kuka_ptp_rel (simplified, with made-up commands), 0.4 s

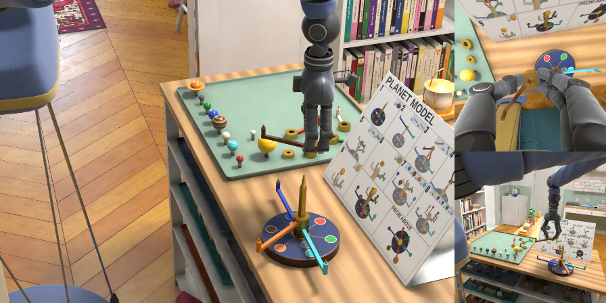R joints 114 46 -128 111 -67 8 -113, 704 -322 191, -2 -2 -100, -9 -100 2, 21, tips 0 -22 175, 15 21 176, -15 22 177. Torso joints 774. Base. Camera 274 -1669 1047, 15 83 -53, 98 -18 -1

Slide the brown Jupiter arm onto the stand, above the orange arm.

PTP_REL {A1 3.22, A2 8.76, A3 -0.74, A4 3.10, A5 -4.16, A6 -1.38, A7 -14.59}
GRIP(6.9)
